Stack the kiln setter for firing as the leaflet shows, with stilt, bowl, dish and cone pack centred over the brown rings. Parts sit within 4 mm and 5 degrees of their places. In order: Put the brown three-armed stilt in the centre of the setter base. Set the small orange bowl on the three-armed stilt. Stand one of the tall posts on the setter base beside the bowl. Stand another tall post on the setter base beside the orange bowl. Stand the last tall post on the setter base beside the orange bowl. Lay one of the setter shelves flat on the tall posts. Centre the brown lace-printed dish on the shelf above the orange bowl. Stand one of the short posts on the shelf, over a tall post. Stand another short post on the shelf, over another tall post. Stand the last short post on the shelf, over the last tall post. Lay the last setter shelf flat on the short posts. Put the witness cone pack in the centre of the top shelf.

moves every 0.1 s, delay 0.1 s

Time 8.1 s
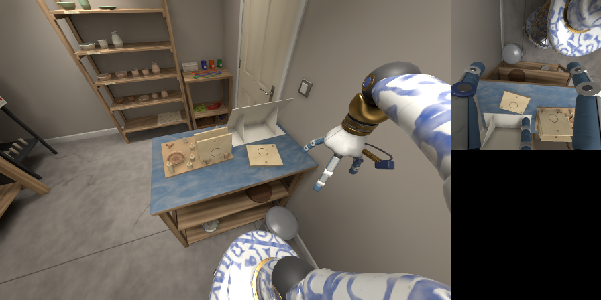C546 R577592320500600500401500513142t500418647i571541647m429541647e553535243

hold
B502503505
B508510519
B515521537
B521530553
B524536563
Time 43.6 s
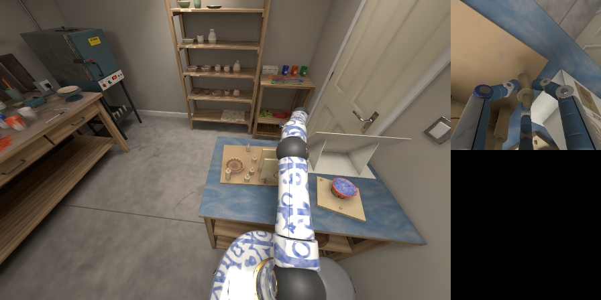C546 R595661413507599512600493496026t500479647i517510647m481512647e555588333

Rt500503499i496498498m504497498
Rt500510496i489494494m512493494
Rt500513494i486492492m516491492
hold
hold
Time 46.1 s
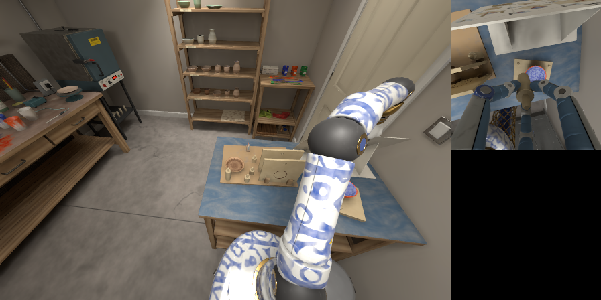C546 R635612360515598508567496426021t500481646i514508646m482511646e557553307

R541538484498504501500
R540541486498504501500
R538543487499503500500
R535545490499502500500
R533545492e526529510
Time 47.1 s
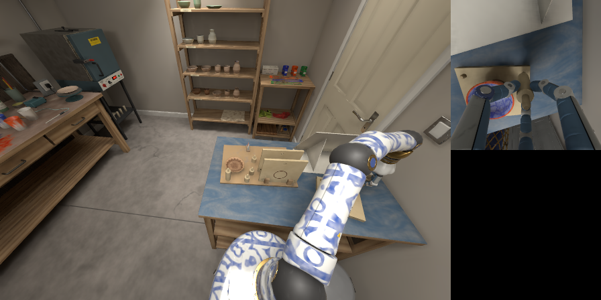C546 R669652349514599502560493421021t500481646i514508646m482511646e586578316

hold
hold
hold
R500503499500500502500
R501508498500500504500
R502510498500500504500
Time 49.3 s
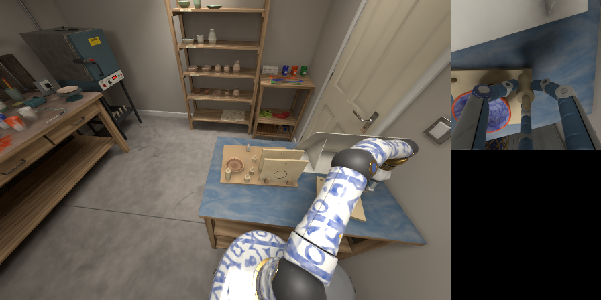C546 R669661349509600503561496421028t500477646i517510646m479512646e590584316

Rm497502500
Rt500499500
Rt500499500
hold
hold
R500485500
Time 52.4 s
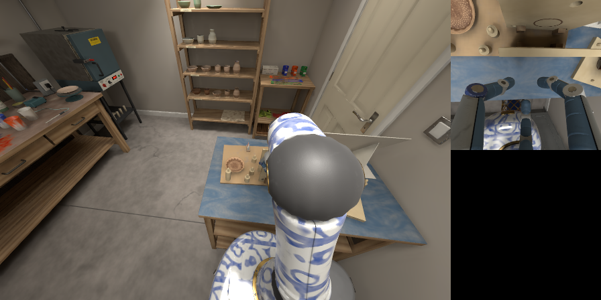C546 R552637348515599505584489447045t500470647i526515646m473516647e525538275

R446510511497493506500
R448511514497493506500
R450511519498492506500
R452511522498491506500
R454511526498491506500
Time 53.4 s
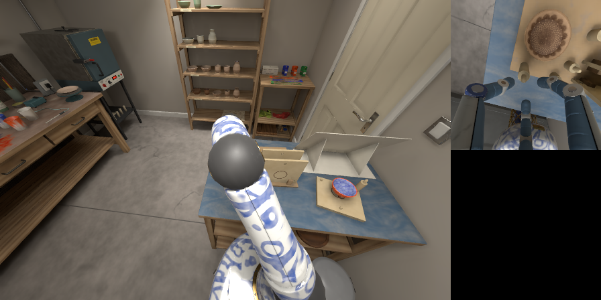C546 R506647367501600500596499471045t500470647i526515646m473516647e506551292

R500499501
hold
hold
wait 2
R501499501
hold
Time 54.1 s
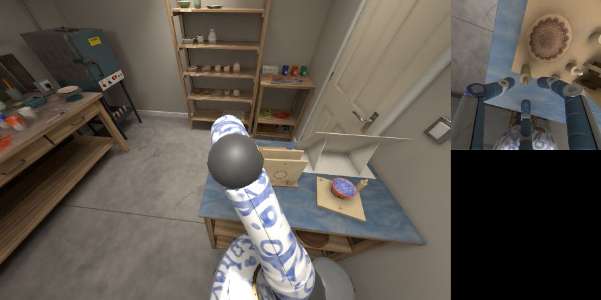C546 R506647368500600500596500470045t500470647i526515646m473516647e505552293

hold
hold
R500510500
R500520500
R500525500
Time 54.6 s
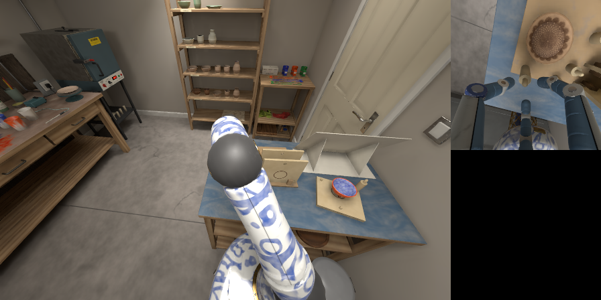C546 R506649368500600500596500470045t500470647i526515646m473516647e505552294

R500526499
R500522499
R500517500
R500509500
hold
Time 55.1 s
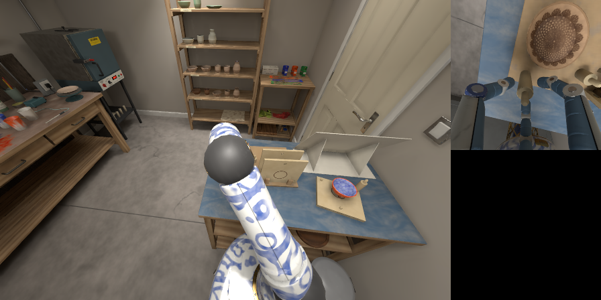C546 R506661368500600500596500470045t500470647i526515646m473516647e503556298

hold
Rt500503500i498499500m502499500
Rt500505500i496498500m504497500
Rt500505500i496498500
Rt500505500i496498500m504497500
Rt500505500i496497500m504498500
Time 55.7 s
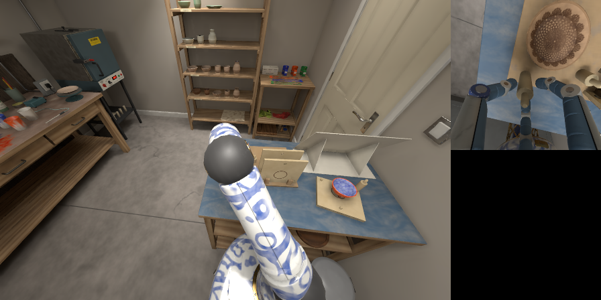C546 R506661368500600500596500471036t500475647i523514646m477513647e503557298

Rt500505500i496497500m504498500
Rt500505500i496497500m504498500
Rt500505500i496498500m504498500
Rt500499500i496498500m501500500
Rt500499500i498499500
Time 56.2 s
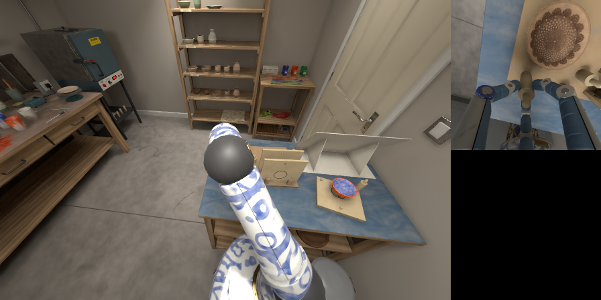C546 R506661368500600500596500471025t500481647i518510647m481512647e503557298

Rt500507497i493496496m508494496
Rt500514494i486492492m516490492
Ri486492492
hold
Ri487493493
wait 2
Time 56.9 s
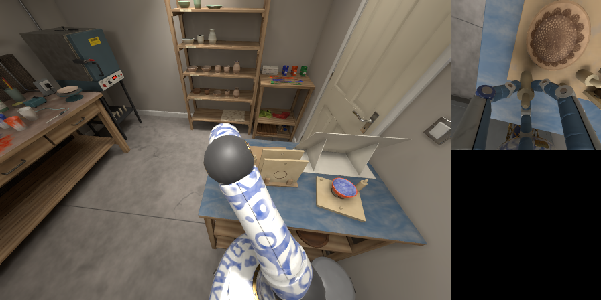C546 R506661368500600500596500471022t500482646i516509646m482511646e503557298

R503490498500498500500
R508482494500496500500
R519481485500492499500
R530487477500487498500
R539491472500483498500t500513494i485492492m517490491
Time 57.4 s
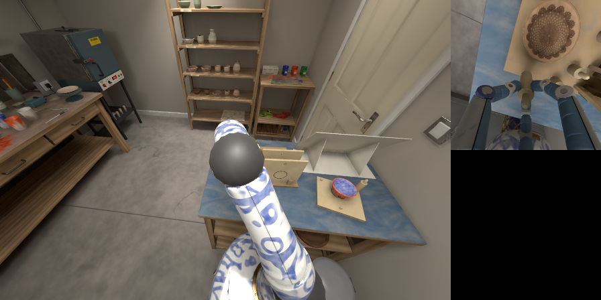C546 R511655364501600500598499479022t500482646i516509646m482511646e506552294

R544493471500481498500t500515493i483491491m519489490e525480480
R547495472500481498500t500516492i482490489m521488488e526482481
R547496472500481498500
R548495474499481498500
R549495477499481498500
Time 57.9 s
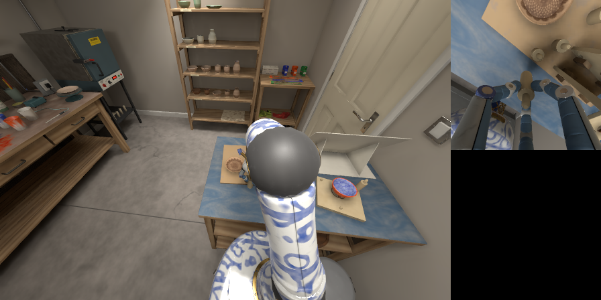C546 R534652349503600502599497512022t500482646i516509646m482511646e520542284

R550495479499481497500
R551495481499481498500
R554494484499480498500
R554494487498481498500
R555494490498481498500
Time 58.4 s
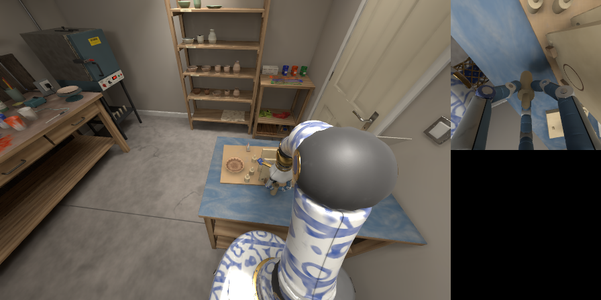C546 R561650339505600503589494546022t500483646i516509646m482511646e534537278

R556494494498481499500
R556495499499481500500
R556496503498481500500
R555497508498481500500
R553499513499481500500
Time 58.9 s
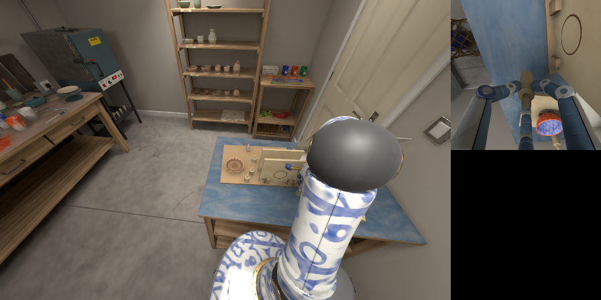C546 R590647337504600501568497573022t500482646i516509646m482511646e542539284

R552501517499480501500e522519536
R551503521499480501500
R548505527499481501500
R545506531500481501500
R542507534500481500500
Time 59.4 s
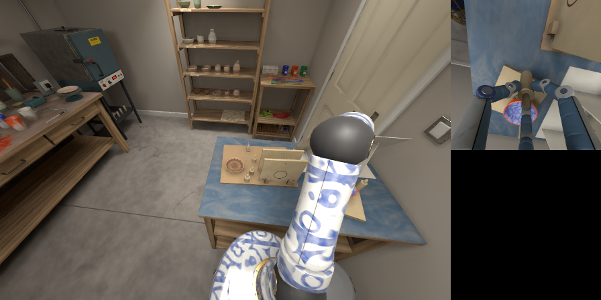C546 R616648348501600499539500592022t500483646i516509646m482511646e555549303

R537508536500482500500
R529507532501485500500i482491490
R521505525501489499500
R510502514501494499500
hold
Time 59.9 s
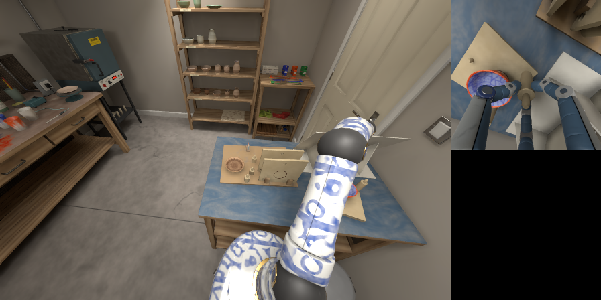C546 R632652363501600499513501599022t500483646i516509646m482511646e570565314

hold
hold
hold
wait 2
R499499501
hold
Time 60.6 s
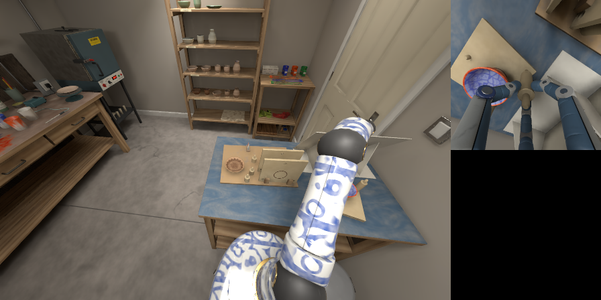C546 R632652364501600499513500599022t500483646i516509646m482511646e571566315

R500499500
hold
R500500499
R500505499500500499500
R499509498501500498500
R499510498m521487487
R500509499500500499500
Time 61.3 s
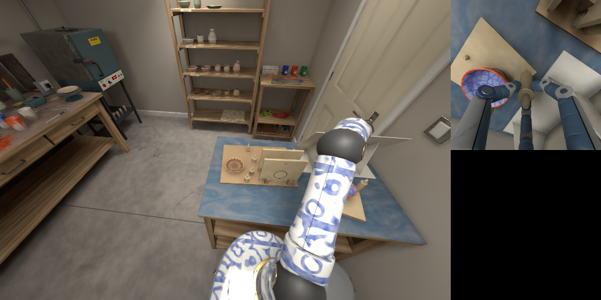C546 R632654363502600500513500599022t500483646i516509646m482511646e571566315

R501509500
R500508500
R499507500
R500507500
R500505500
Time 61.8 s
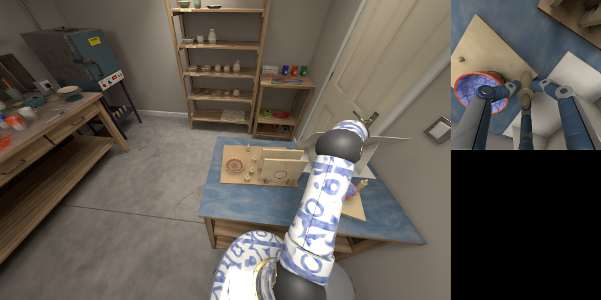C546 R632658363503600500513500599021t500483646i516509646m482511646e571567316

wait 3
Rt500508497i491496496m511493495
Rt500500501i499500500m501500500
Rt500499500i501500500m499500500
Rt500499500i501500500m499500500
Rt500498499i502501499m499500499
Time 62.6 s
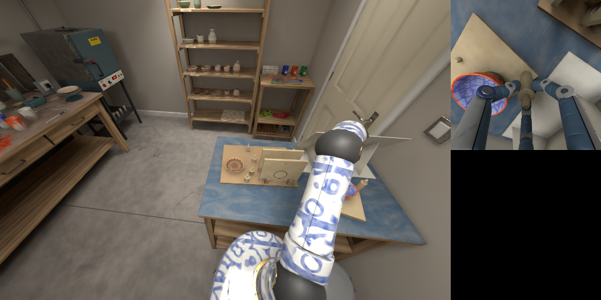C546 R632659363503600500513500599025t500481647i517510646m481512647e571567316

Rt500497500i502501500m498501500
Rt500491500i507504500m493503500
hold
Ri505503501m497501500
hold
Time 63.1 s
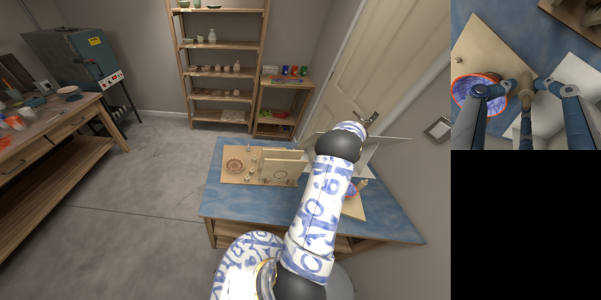C546 R632660363503600500513500599038t500473646i523513646m475515647e571567316

hold
hold
R500485500
R499470500
R494461502501504499500
R488462506501508499500t500497500i502501500m498501500
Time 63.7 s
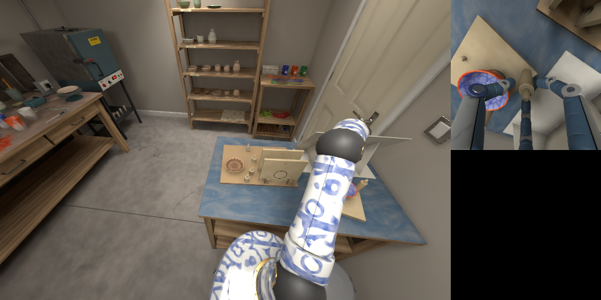C546 R632654363503600500513500599041t500471646i525515647m475515647e570565315

R480466511501513499500e479489498
R474471513500517498500i502501500
R470475515500519498500
R471478516501519498500
R472480517501519498500
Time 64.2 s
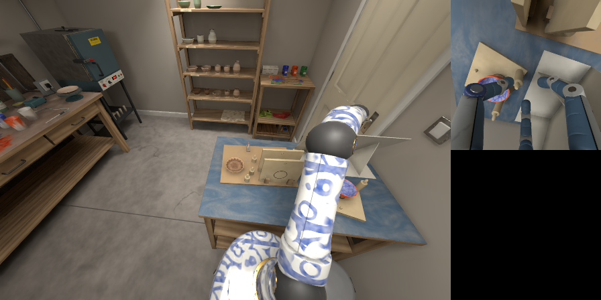C546 R621637369506600500536497593046t500469646i527516647m473516647e560559313

R472483518500519498500
R471485520499519498500
R472488520498518498500
R473492522497518499500
R475497522497519499500
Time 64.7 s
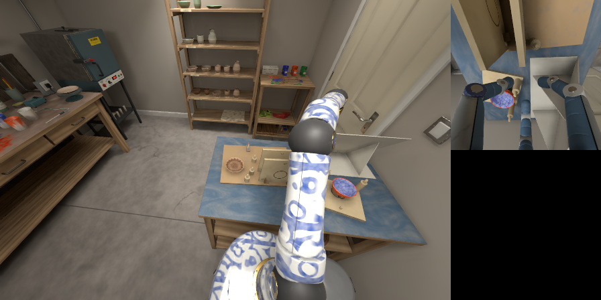C546 R606628378510599497566495575046t500469646i527516647m473516647e550560316

R478504522496519498500
R481511519495518497500
R486520515494517497500
R490527511495518497500
R496533505496518497500
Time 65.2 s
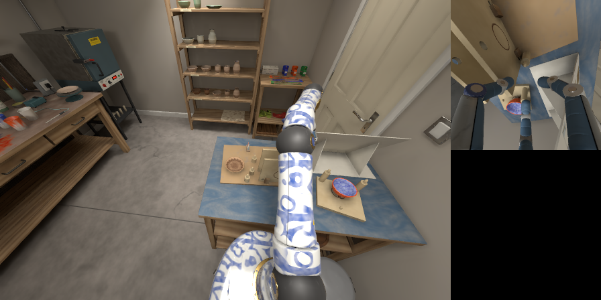C546 R596631388512598485587497550047t500469646i527516647m473516647e549573326

R500535500496517496500
R503531498497514496500
R503524497499510497500
R502513497500505498500
R501504499
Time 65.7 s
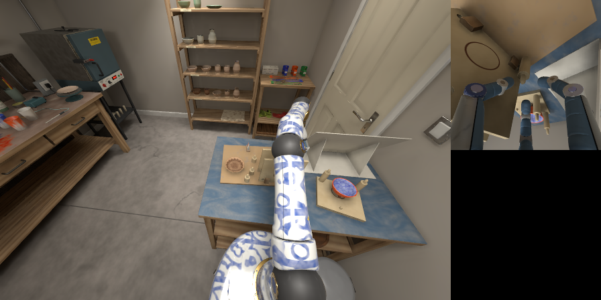C546 R595648389513596476597493525047t500469646i527516647m473516647e549584332

R500500500500500500500
hold
hold
hold
R499509497
R498519494
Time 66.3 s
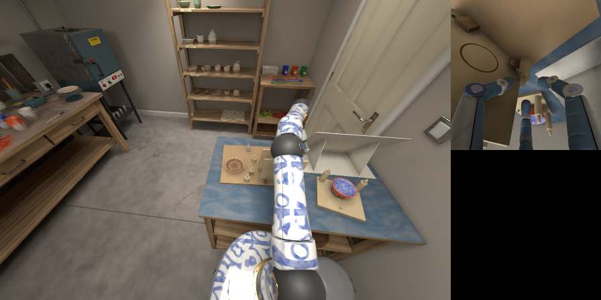C546 R595649389513596476597493524047t500469646i527516647m473516647e549584332

R497524495
R499525498e492507503
R500522499
R500517500
R500509500
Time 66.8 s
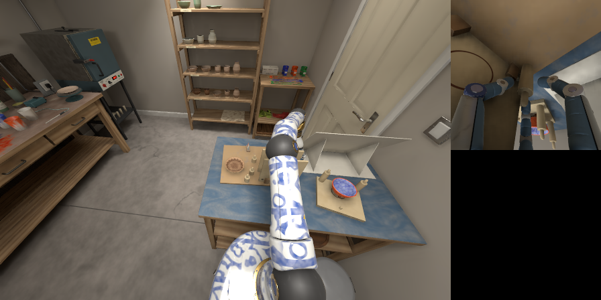C546 R595660387513596475597493524047t500469646i527516647m473516647e545586333

hold
hold
Rt500502500i497498500m502498500
Rt500505500i495497500m504497500
Rm504497500
Rt500505500i495497500m505498500
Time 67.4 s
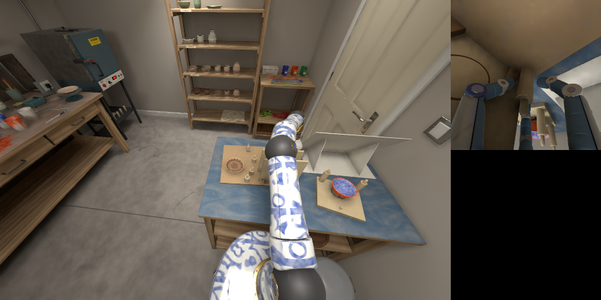C546 R595663387513596476597493524042t500471646i525514647m475514647e545587334

Rt500505500i495497500m505498500
Rt500505500i495497500m505498500
Rt500505500i495497500m504497500
Rt500505500i495497500m505497500
Rt500501500i499499500m501499500
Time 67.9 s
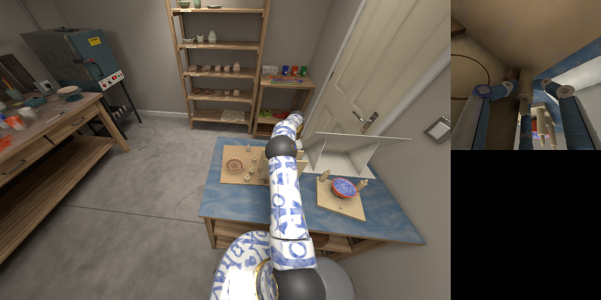C546 R595663387513596476597493524027t500478647i518510647m481511647e545587334

Rt500506497i492495495m509495495
Rt500512494i484491491m516491491
Rt500516492i479488487m521488487
Ri480489488m519489488
Rm519489489
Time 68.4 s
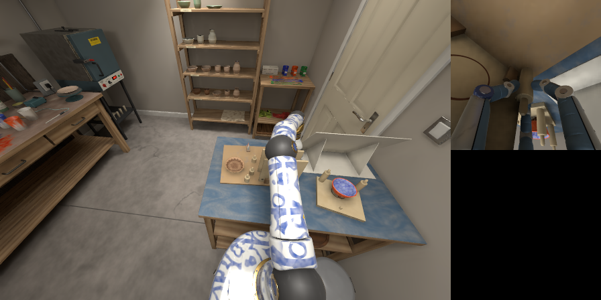C546 R595663387513596476597493524023t500480646i516509646m483510646e545587334

hold
hold
R500484499
R500467499
R499452499501499500500
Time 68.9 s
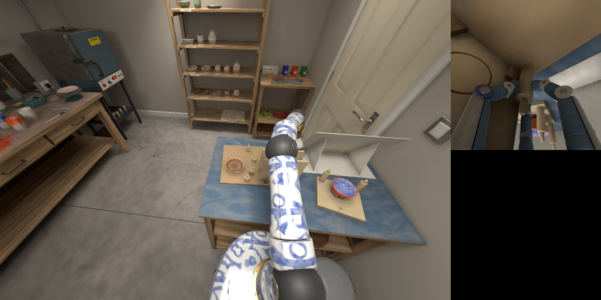C546 R595659387513596476597493524022t500480646i516509646m483510646e545586333

R499445499501498500500
R499441499501497500500
R500441497502495499500
R503443494503491498500
R505445490505488498500
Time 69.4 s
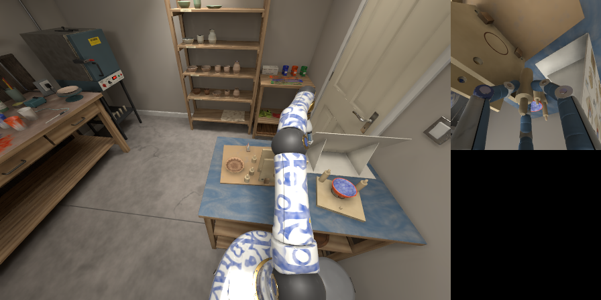C546 R595630386516597480595491529022t500480646i516509646m483510646e547575328

R513457482505485498500e489468476
R521472475504483497500m518489490e488467472
R526489466502481497500e490466468
R530500458500481498500
R529511453499483499500
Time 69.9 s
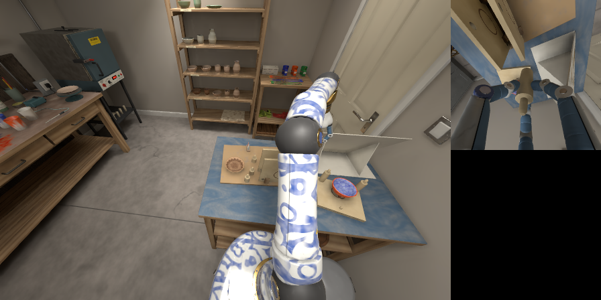C546 R604614374523597493582484555022t500480646i516509646m483510646e542557314

R527518452497485499500
R524523452496486500500
R523527453496486500500
R523531455496487500500
R522533457496487500500
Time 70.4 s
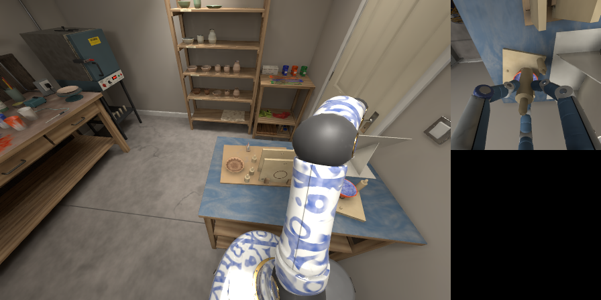C546 R618626349525597495564487576022t500480646i516509646m483510646e544546299

R524535460496488500500
R525536464497488500500i482488488
R527538468498488500500
R528537473498489499500
R525532479499491499500
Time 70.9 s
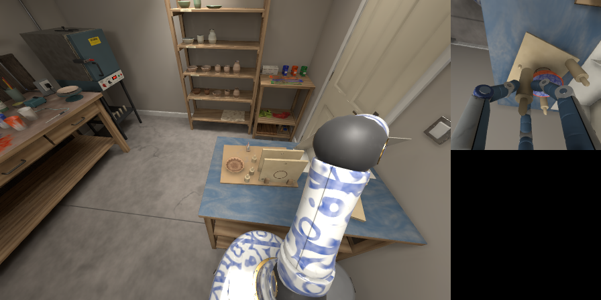C546 R631645330526596496545492589022t500480646i516509646m483510646e552545296

R520524486499493499500
R511512493
hold
hold
R500499500t500516492i482489489m517488490
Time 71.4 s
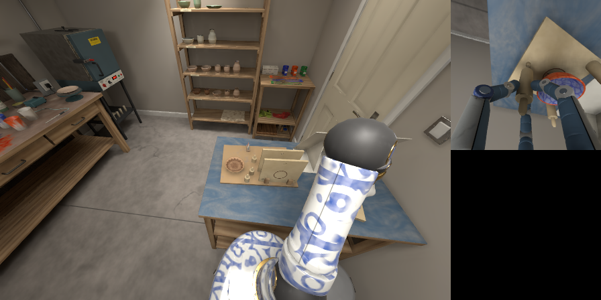C546 R638653325527596496537493592022t500480646i516509646m483510646e560548299

hold
R500502500500500502500
R499503501499500504500
R500504501499500505500
R500504501499500505500
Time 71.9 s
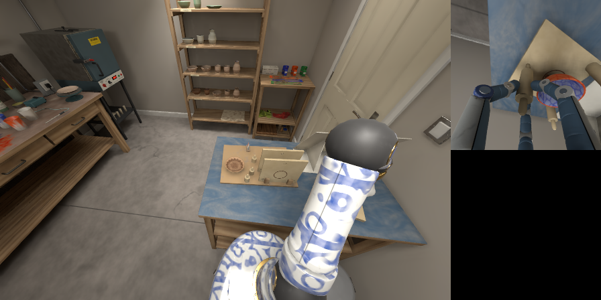C546 R637654325524597496538495593022t500480646i516509646m483509646e561548299

hold
hold
hold
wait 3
R500500499
hold
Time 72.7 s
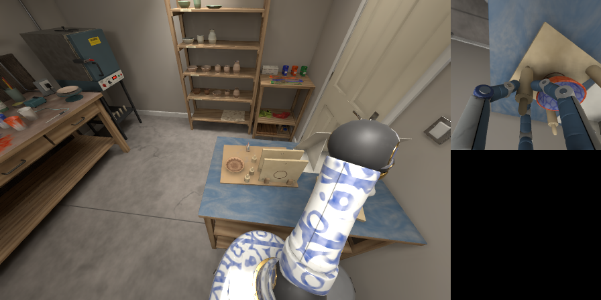C546 R637655325521598495538497593022t500480646i516509646m483509646e563549300

hold
hold
R500504501499500500500
R500509501
R499510501i482488489m517489491
R499508500
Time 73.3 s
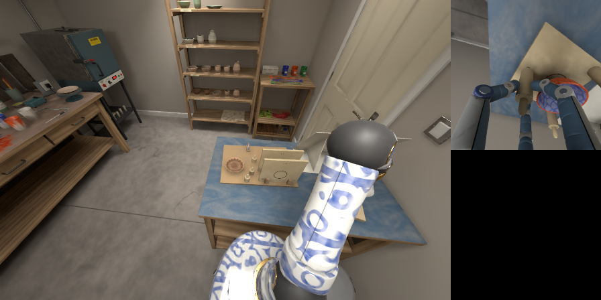C546 R637657325521598494538498593022t500480646i516509646m483509646e563550301

R500507500
R500507500e500504506
hold
R500501500
hold
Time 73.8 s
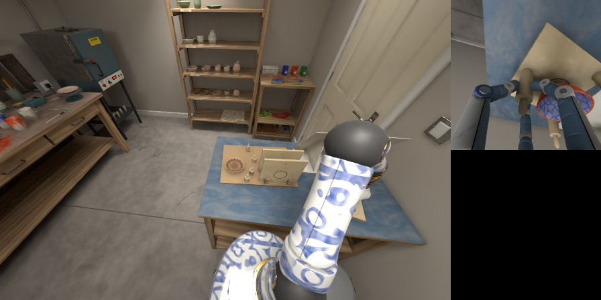C546 R637661325520598494538498593022t500480646i516509646m483510646e564552303

hold
R500500500t500513494i487491492m514492493
Rt500504498i495497498m505497498
Rt500499500i501500500m499500500
Rt500499500i501501500m499500500
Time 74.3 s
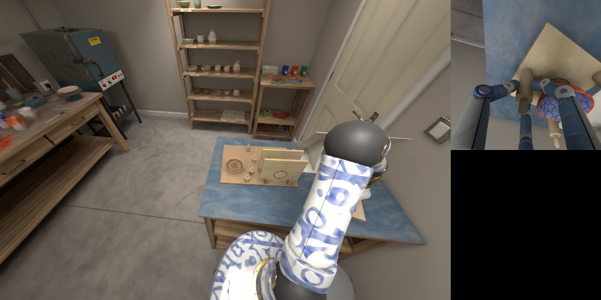C546 R637661325521598494538497593024t500479646i516509646m482510646e564552303

Rt500499500i501501500m499501500
Rt500498500i502501500m498501500
Rt500494500i506504500m495503500
Rt500492500i508504500m494504500
Rt500495500
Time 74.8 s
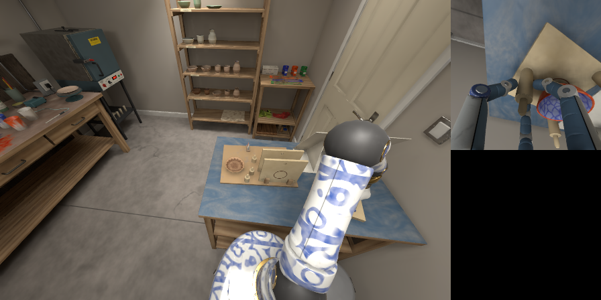C546 R637661325521598494538497593034t500474646i521512646m478512646e564552303

Ri504502500
hold
hold
R500486500
R500472500
R498463501
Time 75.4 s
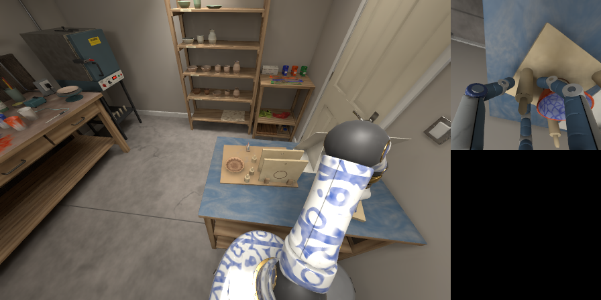C546 R637660325521598494538497593043t500470646i526515646m475515646e563551302

R495463504499499501500t500499500i501501500m499501500
R487467513498497503500
R478471523498495505500t500499500
R471475530497493506500
R467476533497493507500
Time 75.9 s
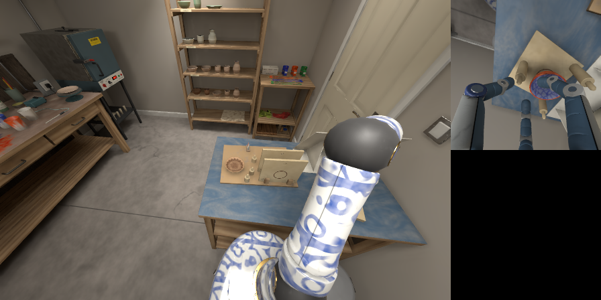C546 R632642330517598494534500594045t500469646i527515646m474516646e558546297

R466477534497493506500
R466477534497494506500
R466478534497494505500
R467479535498495505500
R466482537498495505500
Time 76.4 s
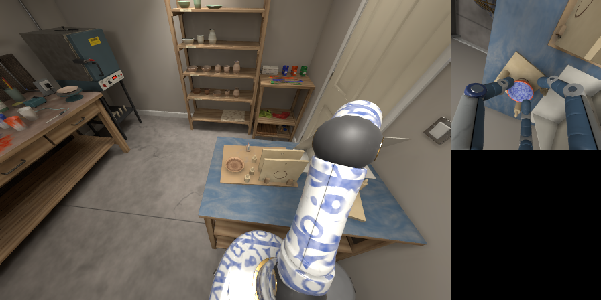C546 R614629348509599490522508597046t500469646i527515646m474516646e553547299

R465485537497495504500
R464491538497495504500
R464496538498495504500
R464504537498495504500
R466510534498495504500
